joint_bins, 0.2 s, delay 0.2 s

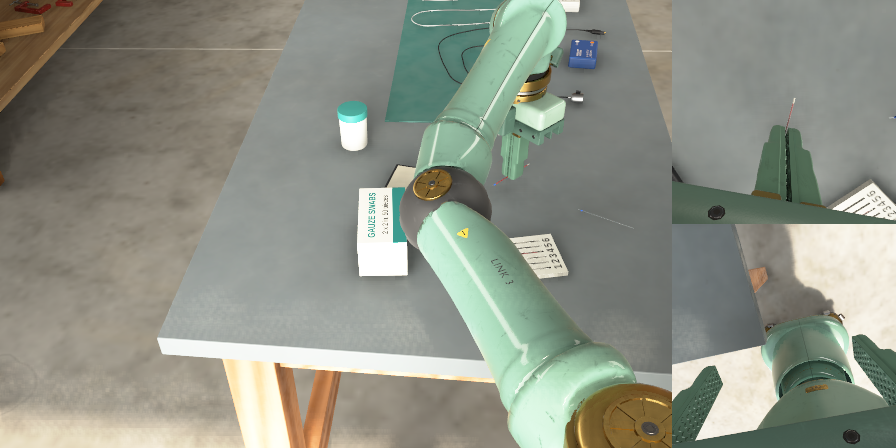R joints 144 8 -88 99 -91 111 -124, 411 32 152, 0 0 -100, 0 -100 0, 110. L joints 109 33 -70 58 129 -135 30, 684 305 36, 0 1 -100, -69 -73 -1, 1. Torso joints 138. Camera -182 370 657, 75 16 -64, 15 -99 -7

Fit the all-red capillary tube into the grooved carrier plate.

128 128 128 128 128 128 128 255 125 150 129 171 142 126 121 10 128
